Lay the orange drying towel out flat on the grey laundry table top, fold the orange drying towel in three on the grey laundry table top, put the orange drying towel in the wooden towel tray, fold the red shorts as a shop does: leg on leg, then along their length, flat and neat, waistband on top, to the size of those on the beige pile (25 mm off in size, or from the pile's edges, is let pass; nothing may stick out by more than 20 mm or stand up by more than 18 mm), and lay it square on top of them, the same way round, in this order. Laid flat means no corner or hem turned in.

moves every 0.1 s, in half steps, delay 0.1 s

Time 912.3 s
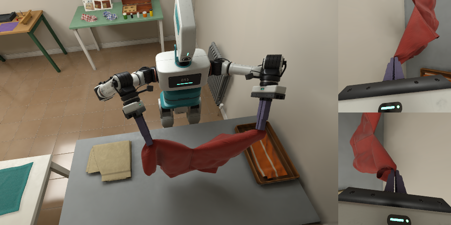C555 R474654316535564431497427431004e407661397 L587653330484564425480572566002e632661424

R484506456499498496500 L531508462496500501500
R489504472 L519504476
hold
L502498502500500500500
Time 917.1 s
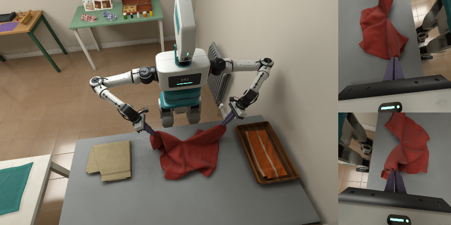C555 R463750381546589493510487401004e378686437 L582750396458589482485512598002e651686472

R495540542508496499500 L497538540508502503500
R493540541510496499500 L495538542510502503500
R493540541510498499500 L495540542510502503500
R495538542508498499500 L495540540508502503500
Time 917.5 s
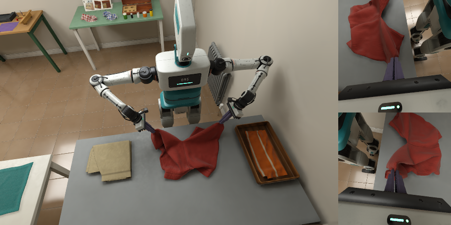C555 R462758389546589499512493401004e377686440 L581757404456589488486506599002e650686475

R495538542508498499500 L495538542508502503500
R495538540510498499500 L495538542510502503500
R495540536510498499500 L495540536510502501500
R494540529510498501500 L498540530510504501500
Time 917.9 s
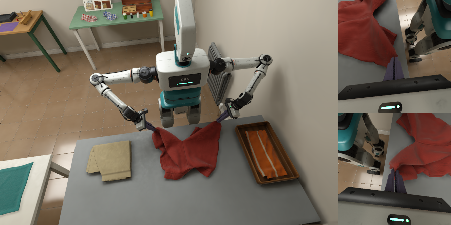C555 R461766398547588506513500401004e377685443 L580766413453588494487500599002e650685478

R496540528508498501500 L496540528510504501500
R497536526508498501500 L497536526508502501500
R498522516506498501500 L498522516
hold
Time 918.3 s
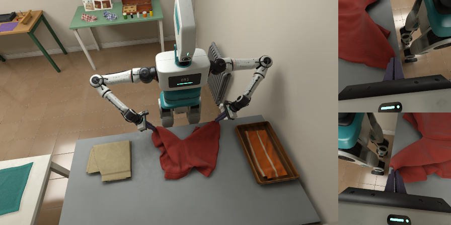C555 R460774403546588512514506401004e377686442 L579774419452588501489493599002e650686476

hold
hold
E500507
E500529
L500500502502500500500 E500559
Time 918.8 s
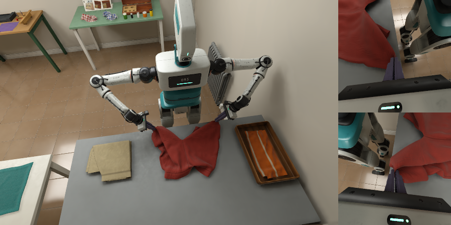C555 R460775404546588512515506401004e377686441 L579775419452588500489494599002e650687476

E500583
E500587
E500568
hold
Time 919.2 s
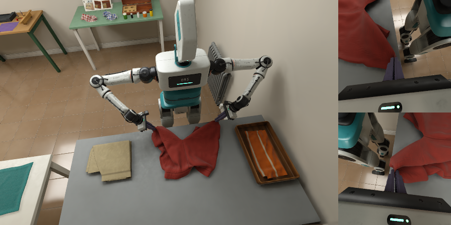C555 R460775404546588512515506401004e377686441 L579775419452588501489493599002e650687476

hold
hold
hold
hold
hold
